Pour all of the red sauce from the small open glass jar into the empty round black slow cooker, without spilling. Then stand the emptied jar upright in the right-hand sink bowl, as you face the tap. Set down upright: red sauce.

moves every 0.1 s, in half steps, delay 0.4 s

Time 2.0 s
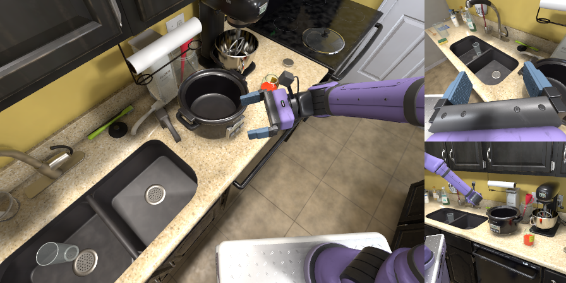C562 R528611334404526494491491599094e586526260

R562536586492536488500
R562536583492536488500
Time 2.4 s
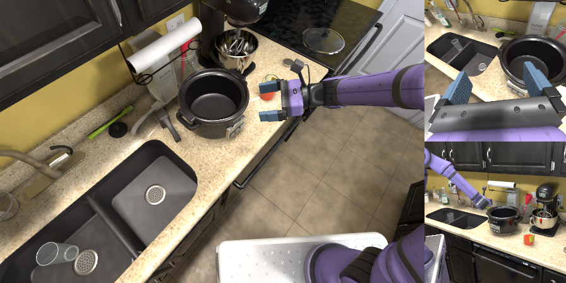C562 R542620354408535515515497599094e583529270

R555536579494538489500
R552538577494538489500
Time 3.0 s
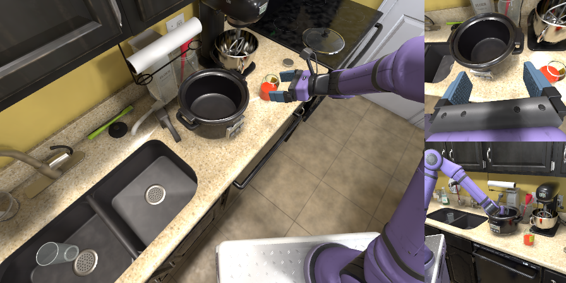C562 R562632382426549546553501585094e578536284

R539550579494536492500e465548557
R528552576495532493500
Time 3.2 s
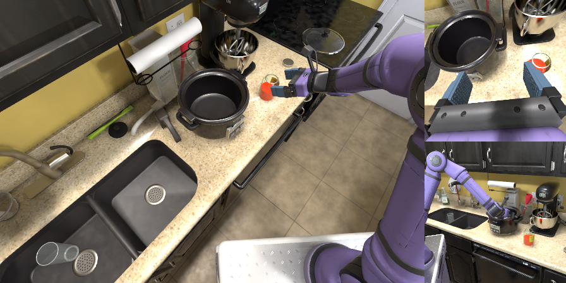C562 R568637390435553554564502577094e576539289

R518552567496526496500
R507544549499518499500
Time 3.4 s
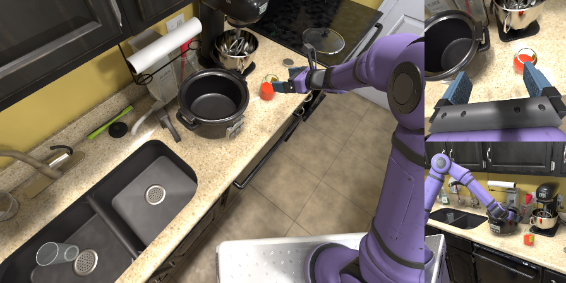C562 R573642399445557561574501567094e574542294

R497530530
R494514513501504499500
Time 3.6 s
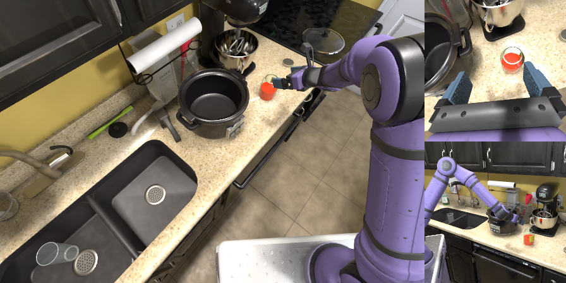C562 R576646406452559565581501559094e570547301

R494502503
R496498499500500500500
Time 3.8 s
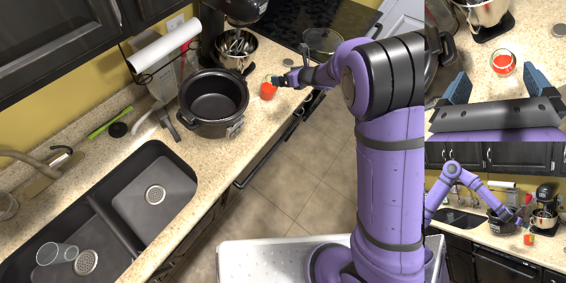C562 R579653415461562568587501549094e568553307

hold
R500498497
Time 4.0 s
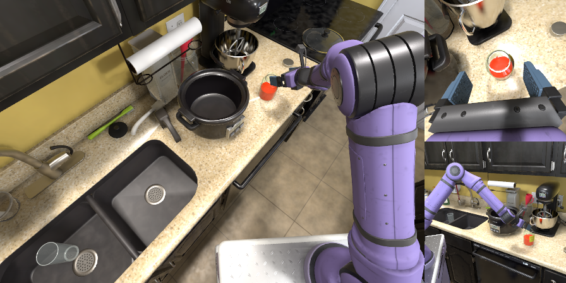C562 R579656418463562569588500547094e567556310

R499504499
R500514503
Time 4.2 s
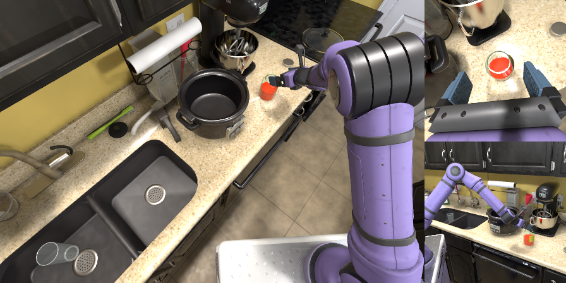C562 R578657418463562570588500547094e566557310

R500528508
R499544513
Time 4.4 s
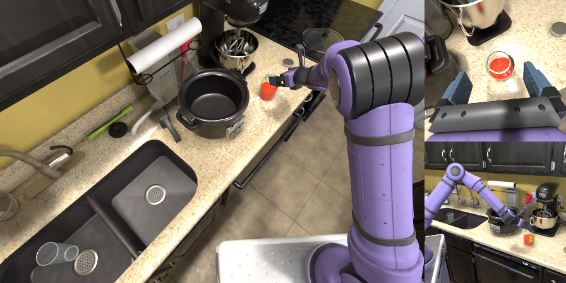C562 R578657418463562570588500547094e566557311

R494554519e485546538
R491552525e482550538
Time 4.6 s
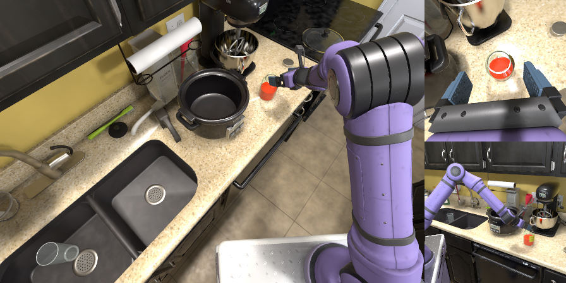C562 R578658418463562569588500547094e566557311

R490544523
R490536520
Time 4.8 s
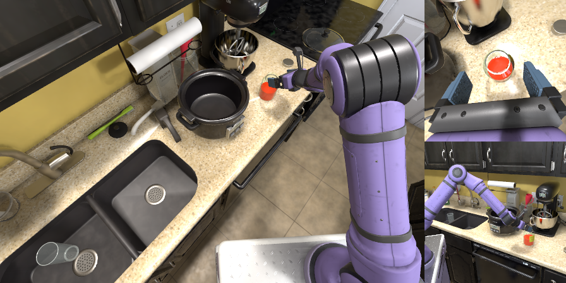C562 R578661420463562569588500547094e566559313

R491530516
R492522515
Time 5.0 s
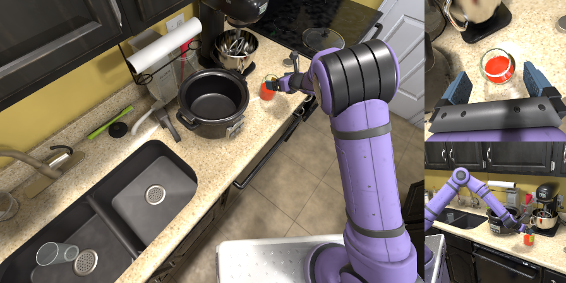C562 R577668422463562569588500547094e564564317

R493516510
R493514507
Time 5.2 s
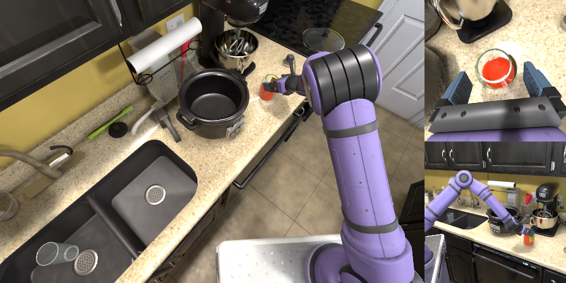C562 R576672424463562569588500547094e563569321

R496508504
hold
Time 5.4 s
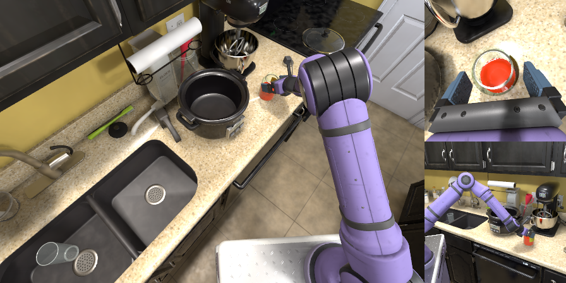C562 R575676427463562569588500547094e562572323

hold
R500498497500500500460
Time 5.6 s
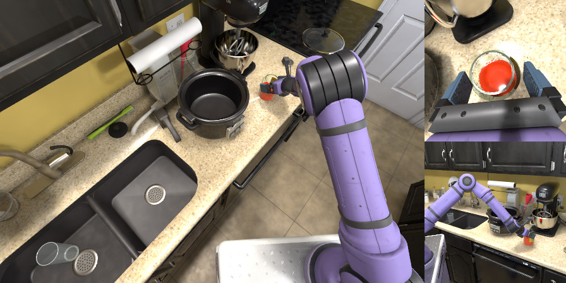C562 R574678428463562569588500547094e562574324

R500498497500500500460
R500498497500500500460
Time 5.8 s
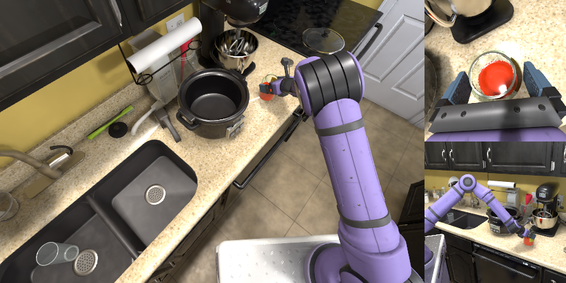C562 R574679429463562569588500547094e562576325

R500498497500500500490
R500498497500500500490
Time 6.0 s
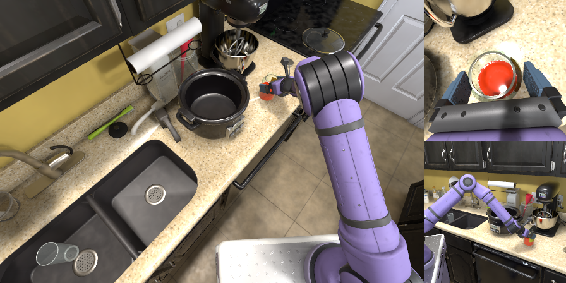C562 R574679429463562570588500547094e562576325

R500498497500500500490
hold
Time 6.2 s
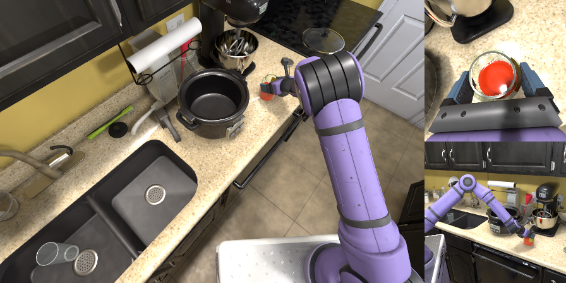C562 R574679429463562570588500547081e562576325

hold
hold
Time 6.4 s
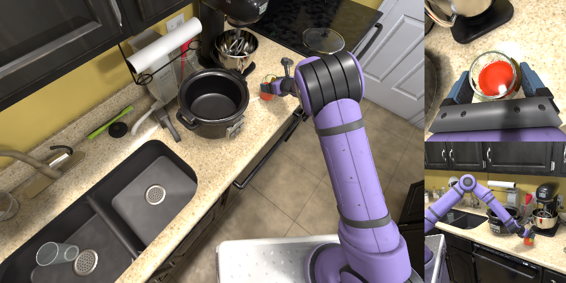C562 R574679429463562570588500547081e562576325

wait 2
R500496497
R500486497
R500472497
R499446499
R497422497e506458470
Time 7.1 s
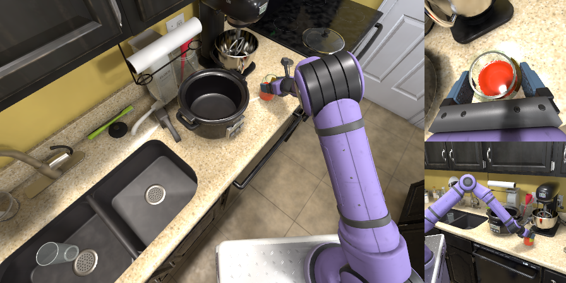C562 R574679429463562570588500547081e562576325

R496402496501496501500e508448461
R493394493501494501500
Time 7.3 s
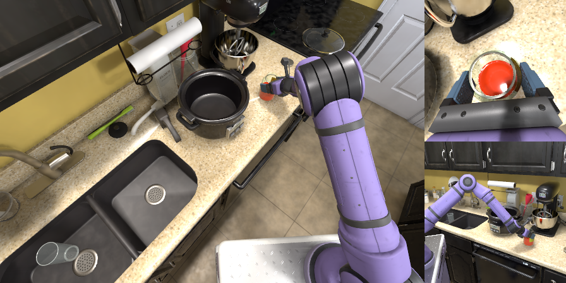C562 R574679429463562569588500547081e562575325

R488390495501490501500
R478390491503484500500
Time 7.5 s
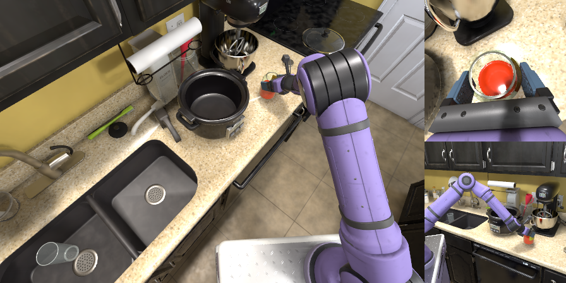C562 R574674429463562569588500547081e563572323

R465396488507480498500e506458457
R452404484511478497500
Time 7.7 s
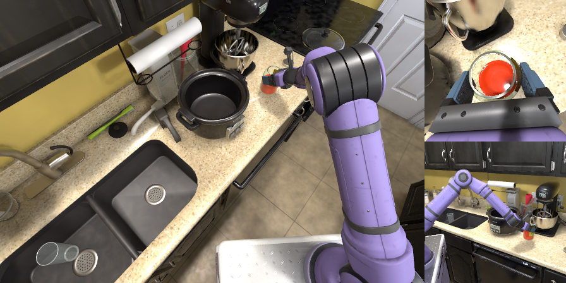C562 R573664429462562569588500548081e563566319

R442420483517476493500
R441434482522474493500
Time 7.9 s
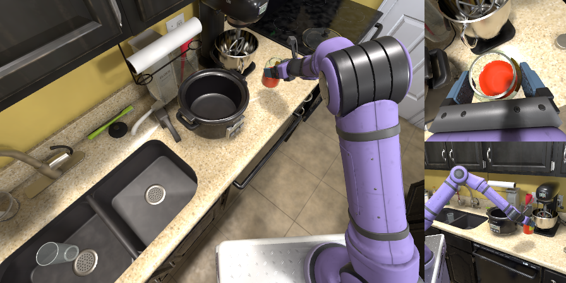C562 R572655428461562568587500550081e566560314

R437450481525472493500
R440462480526474492500
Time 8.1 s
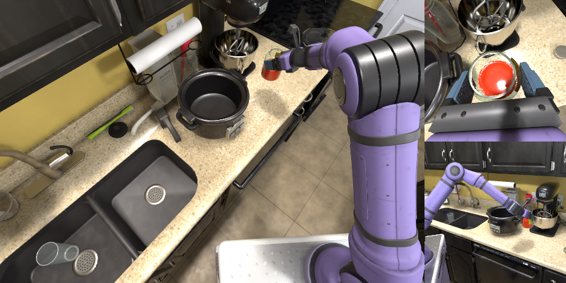C562 R569641427455561565582499557081e567555309

R437472481526476489500e484494482
R435476479525476490500
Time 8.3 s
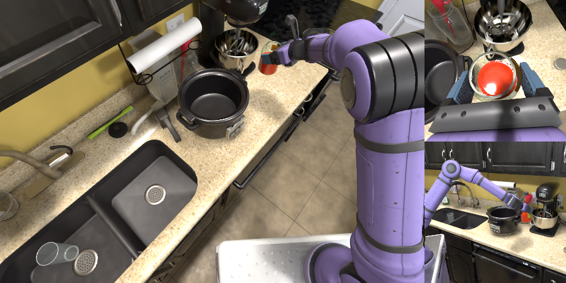C562 R564634426452559565578495563081e567551304

R431482478525476490500
R434486478525476490500
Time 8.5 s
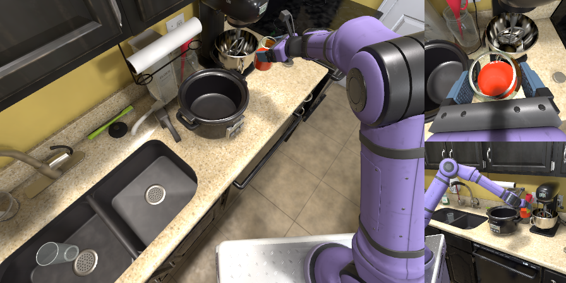C562 R556627423446554564569485571081e567549301

R438490479522478490500
R447494481519482491500
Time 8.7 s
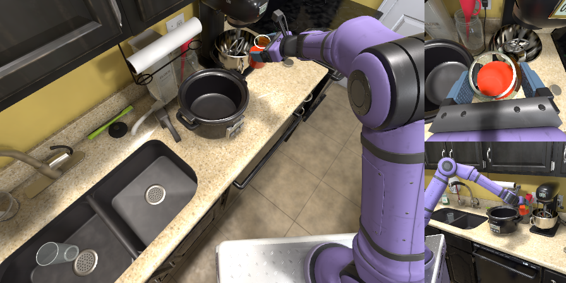C562 R549624422442550564561475575081e565548299

R460496485514488491500
R475496489510494495500e484504494
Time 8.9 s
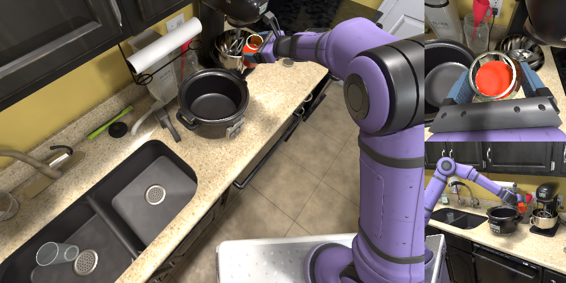C562 R541623420438546563553465577081e564547297

R490494493
hold
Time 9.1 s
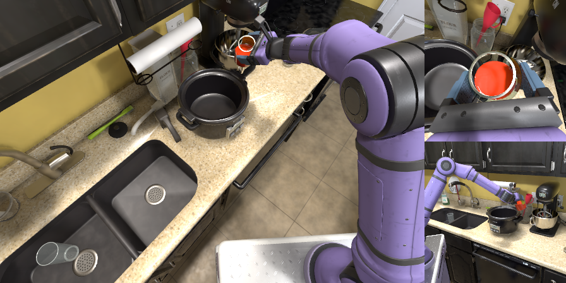C562 R534622417434543561545457578081e562547296

hold
hold
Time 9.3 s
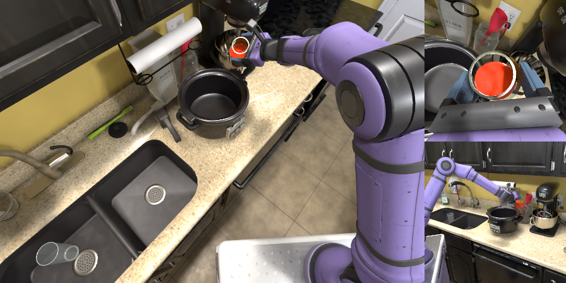C562 R529622416433543560539451578081e561547296

hold
hold
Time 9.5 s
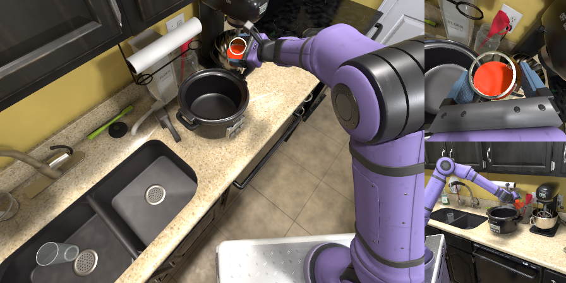C562 R528622415432542561538449577081e559548295

R501494496
R501492496
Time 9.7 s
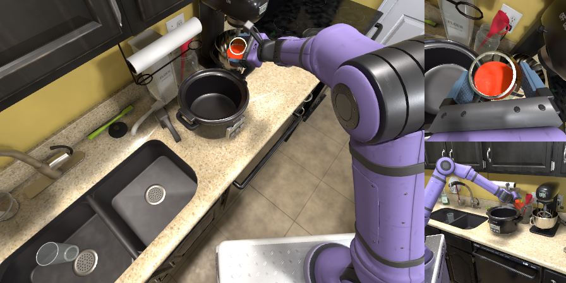C562 R528622416432542561538450577081e559548295

hold
hold
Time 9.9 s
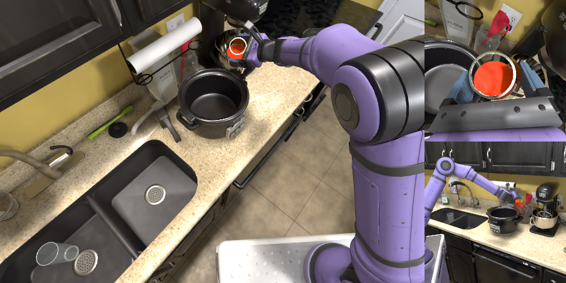C562 R528622416432542561538450577081e559548295

hold
R498496496506498497500
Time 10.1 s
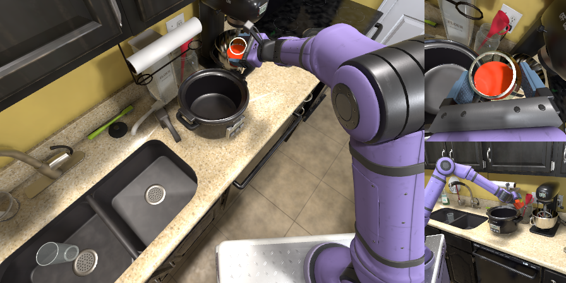C562 R528622415432542561538450577081e559548295

R496496496508496494500
R490496493511492491500
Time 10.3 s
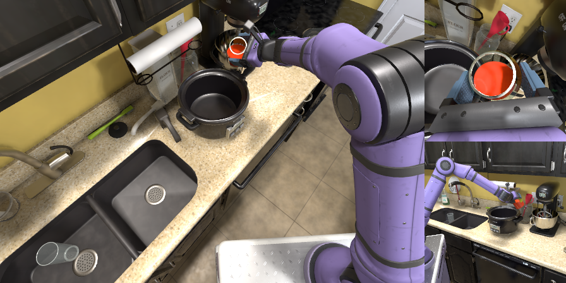C562 R528622415432542561538450577081e559547295

R485500489518490486500
R484504482523486483500
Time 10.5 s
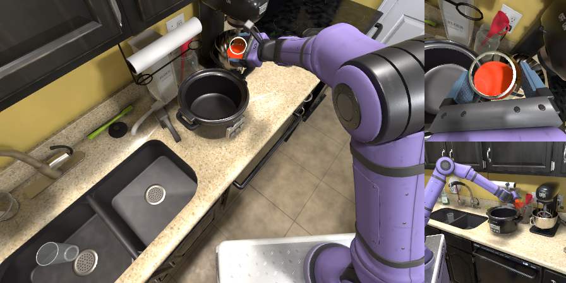C562 R528622415432542561538450577081e559547295

R483508480526484480500
R485512478527484479500
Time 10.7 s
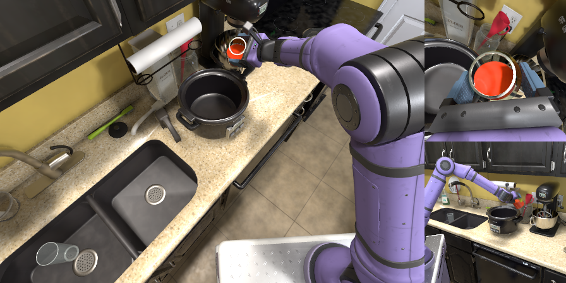C562 R527622415432542561536447577081e559547295

R485514475527486479500
R490512478524486479500
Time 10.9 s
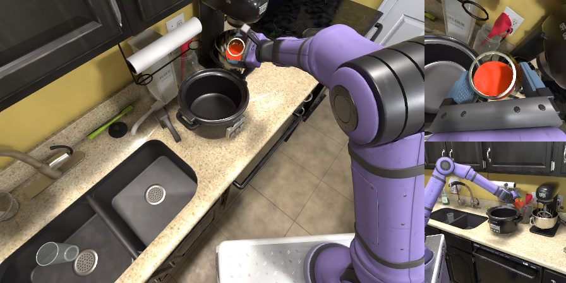C562 R526622415432542560532443575081e558548294

R490510478524484479500
R492512482526484477500
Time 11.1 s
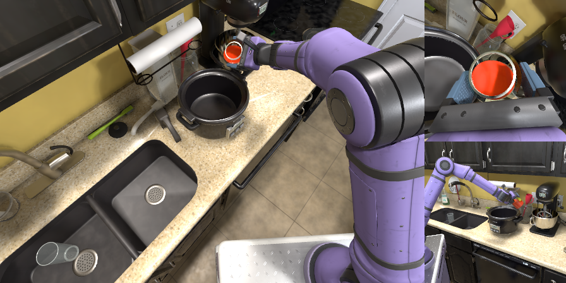C562 R524623413432541560521432570081e556548293

R491512486527486479500
R491510489526486480500e474512496
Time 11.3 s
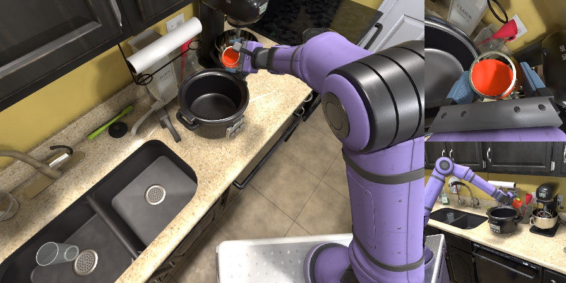C562 R522626410432540561511423563081e555548292

R491510489522488482500
R491506492520490483500
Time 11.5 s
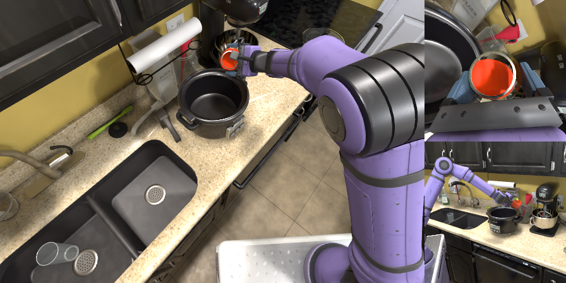C562 R521627408431541560501417556081e553548291

R493504493521490486500
R495502493519490488500
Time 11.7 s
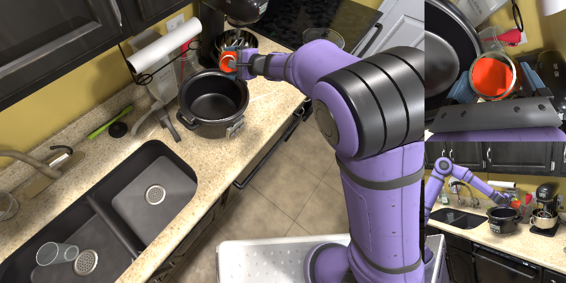C562 R520629407432540561491413548081e551549291

R495504493516492488500
R495504493516492488500
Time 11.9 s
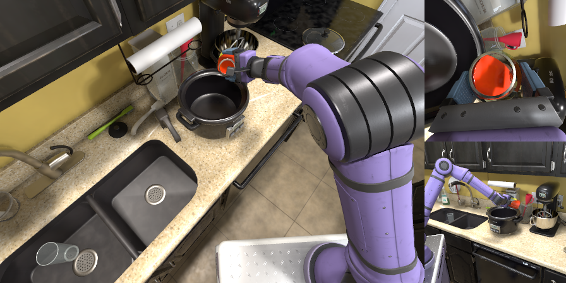C562 R519630406431540560484410541081e548550290

R497502492518492489500
R498500493517492491500
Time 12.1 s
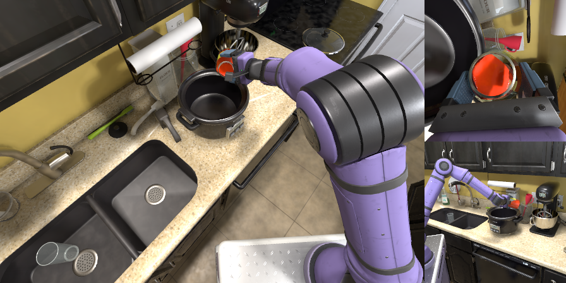C562 R518631405431540561477409534081e547551290

R498500493517492491500
R497500492519492491500
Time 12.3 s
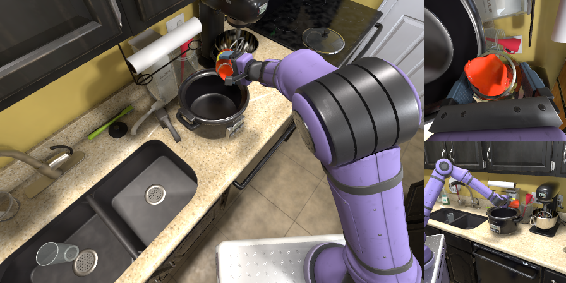C562 R517632405431539561470408525081e545551289

R497498492518492492500
R498496493518494492500
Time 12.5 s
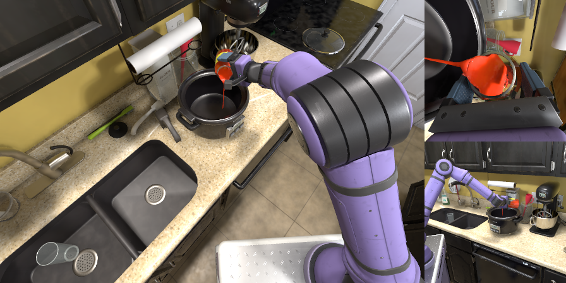C562 R517633404431538561465408518081e544552289

R500494492518494492500
R498494490518494492500
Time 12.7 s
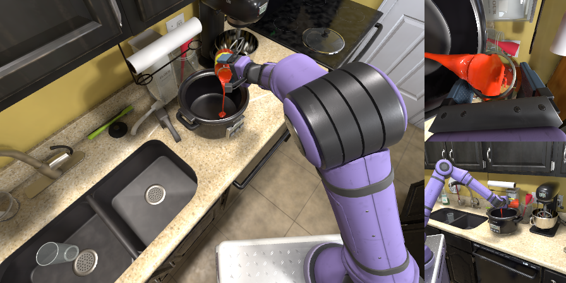C562 R516634404431538561461409512081e543553289

R497492492519494493500
R498492493519492493500
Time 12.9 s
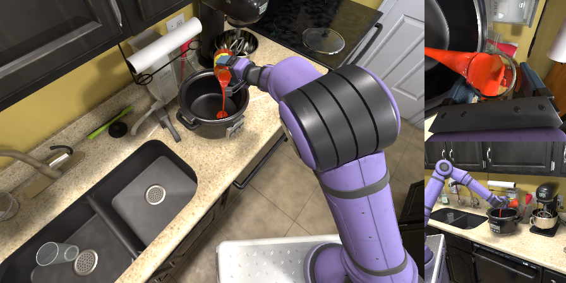C562 R516634403430536562458409504081e542553289

R498492493521494492500
R500492492519494493500
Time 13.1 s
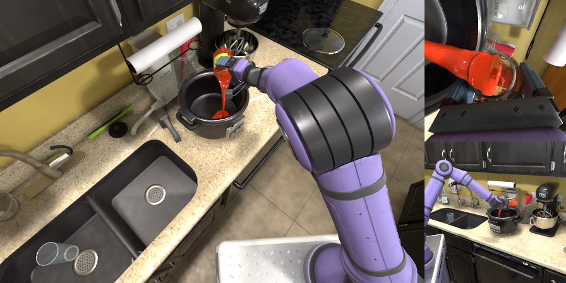C562 R516634403430534562455411497081e540554288

R498492490518494492500
R500490492519496493500e483508492
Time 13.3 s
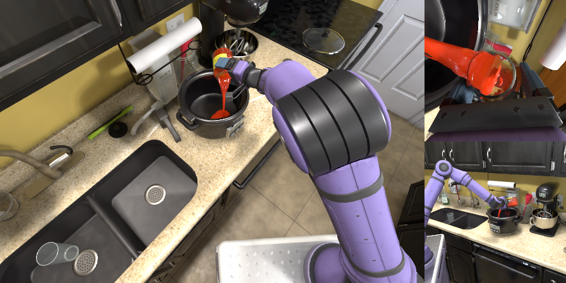C562 R515633402429531563452413490081e539554288

R498490490521496495500
R498490490521496495500
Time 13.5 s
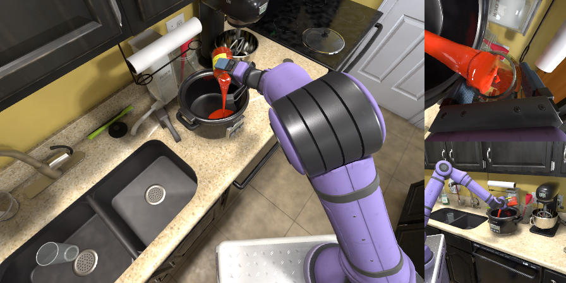C562 R515633401428529563450415482081e538555287

R500486492522496493500
R499480489525496493500
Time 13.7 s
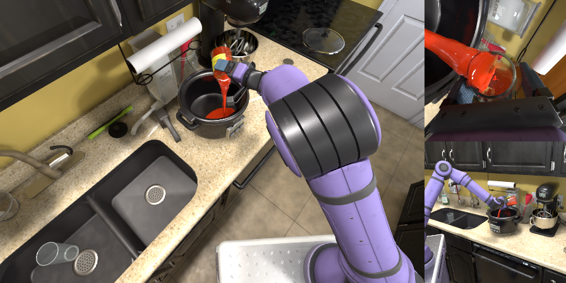C562 R515632401428527564449417477081e537555287

R501478487524496495500
R501472487527496494500
